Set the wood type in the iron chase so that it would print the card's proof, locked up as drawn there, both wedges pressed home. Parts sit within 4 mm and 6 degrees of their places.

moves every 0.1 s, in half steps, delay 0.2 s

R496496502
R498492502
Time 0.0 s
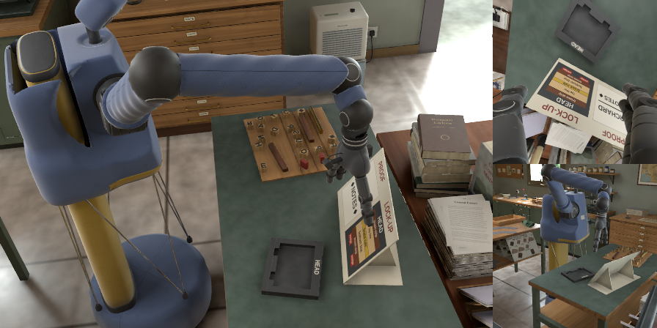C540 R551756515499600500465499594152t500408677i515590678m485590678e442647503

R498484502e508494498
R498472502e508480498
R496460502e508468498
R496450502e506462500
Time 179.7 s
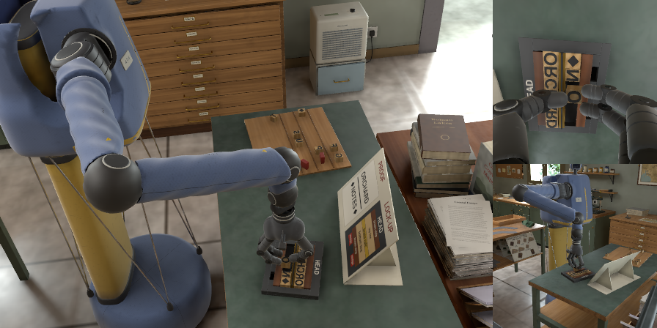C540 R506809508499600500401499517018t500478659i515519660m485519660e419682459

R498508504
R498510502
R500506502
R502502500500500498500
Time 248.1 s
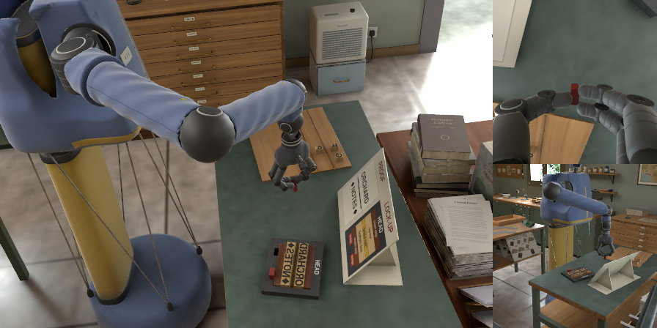C540 R514802572502600509403504475007t500485658i515514660m485514660e460677482

R463498388506528502500
R463498390506528502500
R463496388506528504500
R465502392504528504500e396516451
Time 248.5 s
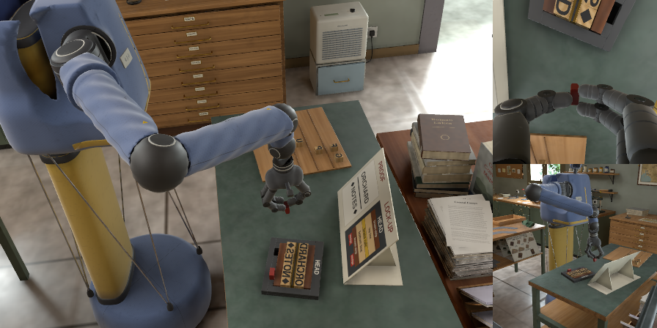C540 R507802548503599514400503495007t500485658i515514660m485514660e435680466

R467508396504526504500e404512459
R472520415504522502500
R479528437502516502500
R488524463502510502500
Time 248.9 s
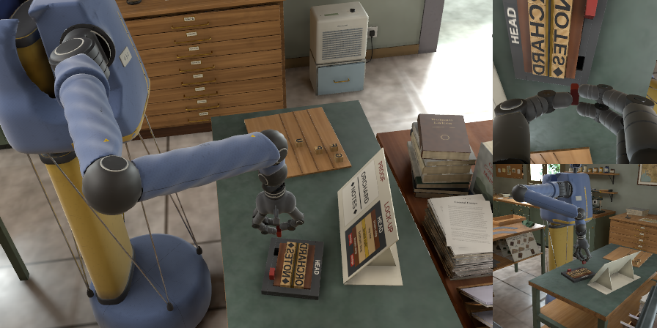C540 R501806527503598517401501513007t500485658i515514660m485514660e415684457

R495514484
R496506496498502500500
hold
hold
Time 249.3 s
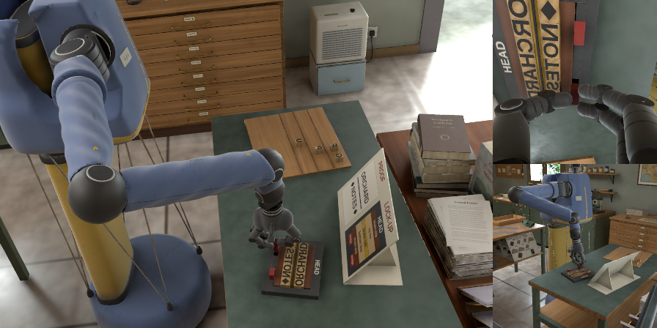C540 R500809523502598517401500516007t500485658i515514660m485514660e411685455

hold
hold
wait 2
R500496504
hold
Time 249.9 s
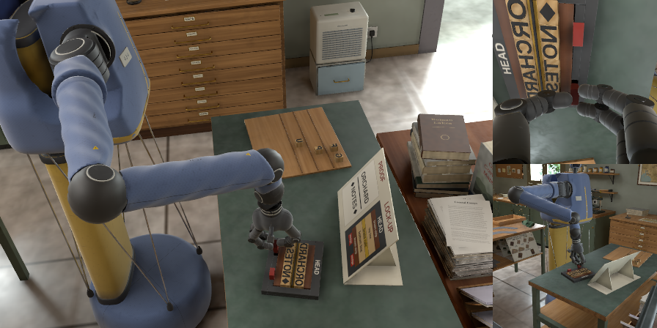C540 R500809523503599517401500517007t500485658i515514660m485514660e411685455

hold
hold
R498502500500498502500
R500506500500496504500
R500506500500496504500
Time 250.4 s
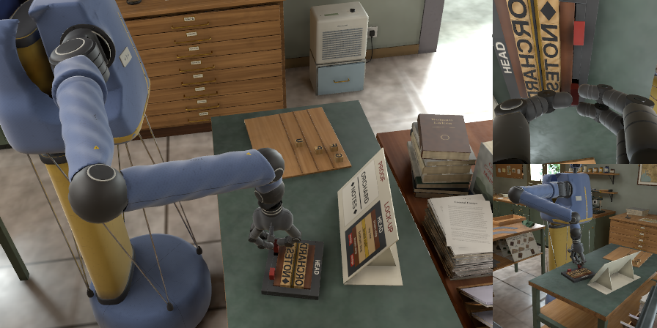C540 R500809524502599517401499516007t500485658i515514660m485514660e412685456

R498504500
R496500498
R496498496
R498498498496500500500
